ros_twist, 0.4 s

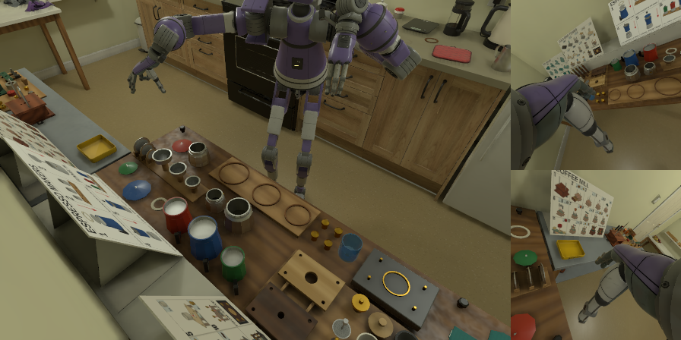R 483 -515 223, 0 -1 -100, 25 -97 1, 96, tips 15 -12 123, 24 105 124, 6 106 125, -10 40 66. L 509 170 367, 0 0 -100, -100 0 0, 96, tips 15 12 123, 21 -106 124, 4 -106 125, -13 -107 122. Base. Camera 1411 173 832, -69 -19 -70, -26 96 0

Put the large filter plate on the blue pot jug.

right_twist: {linear: {x: -0.003, y: 0.000, z: 0.000}, angular: {x: 0.02, y: -0.01, z: -0.08}}
right_gripper: {position: 0.096}
right_thumb: {thumb_x: 0.000, thumb_y: 0.000, thumb_z: 0.000}
right_index: {index_x: 0.000, index_y: 0.000, index_z: 0.000}
right_middle: {middle_x: 0.000, middle_y: 0.000, middle_z: 0.000}
right_ring: {ring_x: 0.000, ring_y: 0.000, ring_z: 0.000}
left_twist: {linear: {x: 0.000, y: 0.000, z: 0.000}, angular: {x: 0.00, y: 0.00, z: 0.00}}
left_gripper: {position: 0.096}
left_thumb: {thumb_x: 0.000, thumb_y: 0.000, thumb_z: 0.000}
left_index: {index_x: 0.000, index_y: 0.000, index_z: 0.000}
left_middle: {middle_x: 0.000, middle_y: 0.000, middle_z: 0.000}
left_ring: {ring_x: 0.000, ring_y: 0.000, ring_z: 0.000}
cmd_vel: {linear: {x: 0.000, y: 0.000}, angular: {z: 0.000}}
